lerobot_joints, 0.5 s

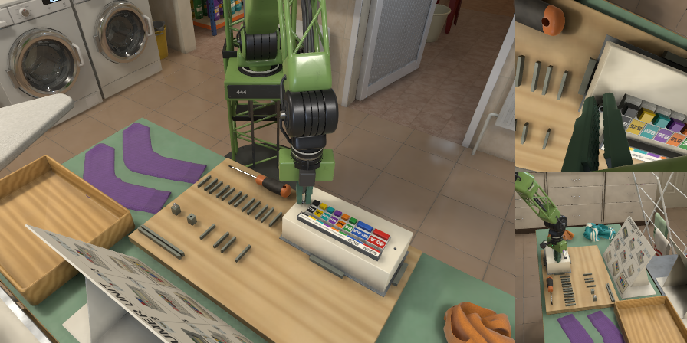R joints -9 38 105 0 37 8, 827 126 93, 0 0 -100, -2 100 0, 7. Torso joints 581. Base. Camera 1437 63 720, -75 -5 -66, -4 100 -3
{"j1.pos": -9.3, "j2.pos": 38.3, "j3.pos": 104.9, "j4.pos": 0.1, "j5.pos": 36.8, "j6.pos": 8.3, "grip.pos": 7, "t1.pos": 581.2, "forward.pos": 0.0, "left.pos": 0.0, "turn_left.pos": 0.0}

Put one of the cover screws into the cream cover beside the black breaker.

{"j1.pos": -9.5, "j2.pos": 38.3, "j3.pos": 104.7, "j4.pos": 0.1, "j5.pos": 37.0, "j6.pos": 44.2, "grip.pos": 0, "t1.pos": 581.2, "forward.pos": 0.1, "left.pos": 0.1, "turn_left.pos": 0.0}
